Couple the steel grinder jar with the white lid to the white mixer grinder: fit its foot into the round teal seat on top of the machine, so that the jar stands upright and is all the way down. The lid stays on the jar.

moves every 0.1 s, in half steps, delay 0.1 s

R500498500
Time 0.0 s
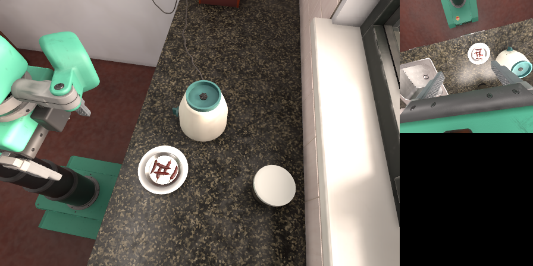C564 R446587287501600500517500598110e397488300

R516510501499500494500
R543530500497500484500
R565548499497498476500
R580560501497498472500
R588564501496498468500
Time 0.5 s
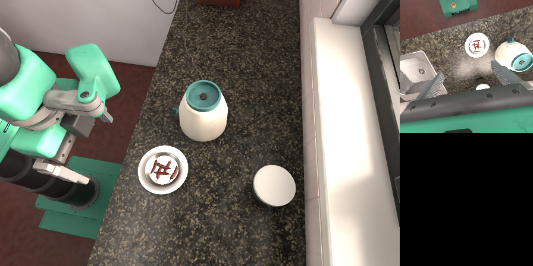C564 R455593287510599499517500599110e401491299

R594564502495498464500
R592562500495498462500
R592562500495498464500
R590562501495498464500
R588562501495498464500
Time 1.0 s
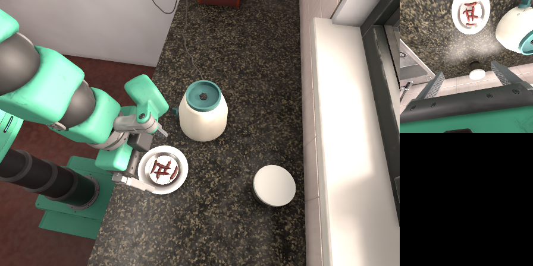C564 R480611287538593495515499599110e414505298

R588562501495498464500
R590560501495498464500
R590562501495498462500
R588560501495498462500
R586560501495498464500
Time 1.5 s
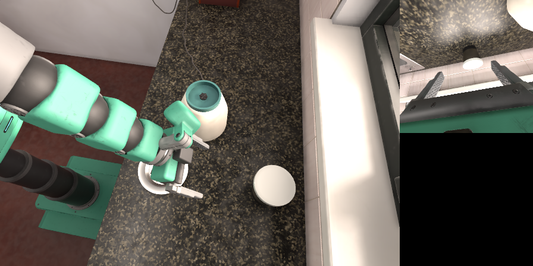C564 R506630287566575492513499599110e430526295

R586562499495498464500
R579560497495498466500
R571556498494498471500
R556548497496498480500
R536538499
